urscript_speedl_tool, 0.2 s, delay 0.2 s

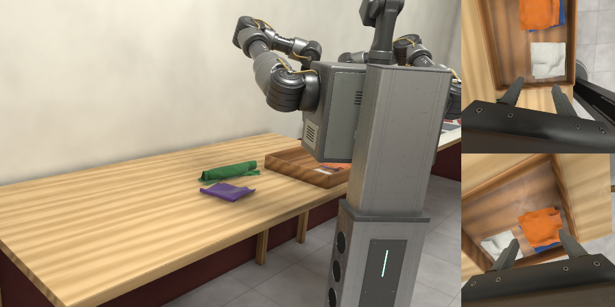R 487 384 1781, 0 100 0, 80 0 60, 79. L 337 342 1599, 15 98 12, 49 3 -87, 57. Base. Camera 1346, 2 28 96, 100 -7 0

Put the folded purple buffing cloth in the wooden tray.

speedl(in_tool([0.000, 0.000, 0.000, 0.00, 0.00, 0.00]), a=5) # right
rq_move(72) # right
speedl(in_tool([-0.078, -0.009, 0.003, -0.07, -0.07, 0.68]), a=5) # left
rq_move(130) # left
set_base([0.000, 0.000, 0.00])
